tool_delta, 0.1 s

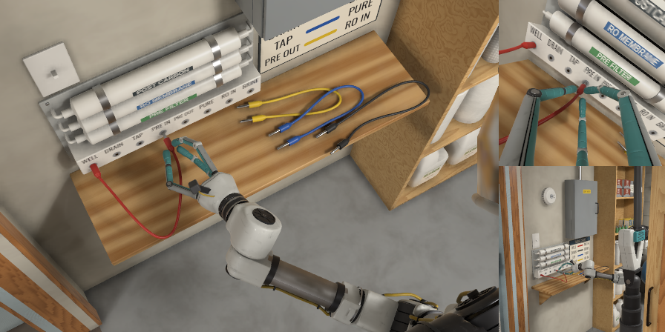R -158 1214 618, -60 28 75, 77 -4 64, 19, tips 0 -18 199, 10 6 198, -15 10 200. Base. Camera 2092, 0 90 43, 100 0 0

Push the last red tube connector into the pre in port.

R496497495493511500502t500502500i502501501m501499500 B500500500
